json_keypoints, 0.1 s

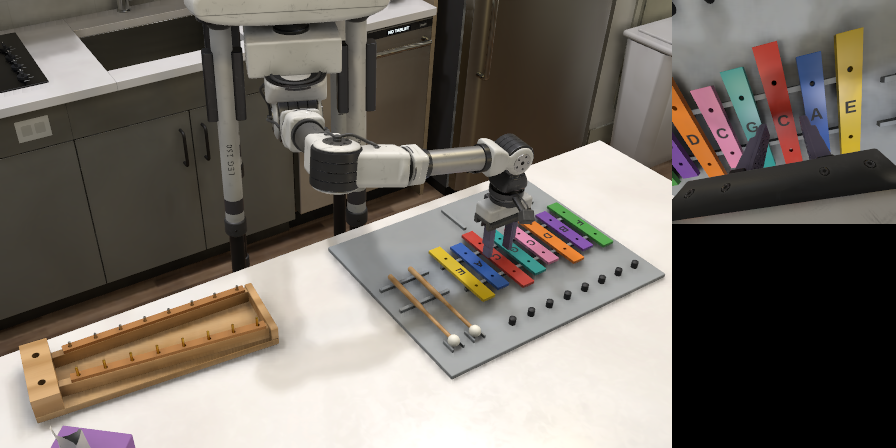R 525 388 51, 1 0 -100, 39 -92 1, 43. Base. Camera 1746 -129 1041, -80 11 -59, 14 99 0
{"arm": {"points": [524.1, 388.2, 171.0, 512.8, 416.7, 50.8, 537.3, 358.6, 51.2]}, "base": [0.0, 0.0, 0.000]}

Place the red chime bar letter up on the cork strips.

{"arm": {"points": [525.7, 389.3, 156.0, 516.4, 413.8, 35.7, 537.8, 363.1, 36.3]}}
